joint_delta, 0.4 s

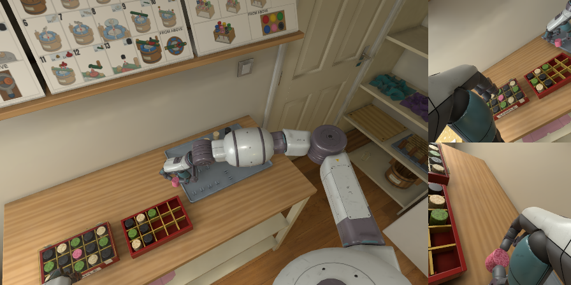R joints 135 29 -102 97 80 -47 30, 802 76 85, 3 3 -100, 71 70 4, 16, tips 24 32 134, 26 82 135, 9 55 81. L joints 98 115 -27 133 108 -76 30, 425 450 331, 0 -1 -100, -100 -1 0, 119, tips 21 14 152, 30 -130 154, 6 -130 154. Torso joints 323. Base. Camera 199 222 1024, 58 -32 -75, -47 -88 1

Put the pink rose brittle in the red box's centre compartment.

R513442502560426469648485t500502498i501496499m500500500 L500500502499501499500500 T498 B500500500
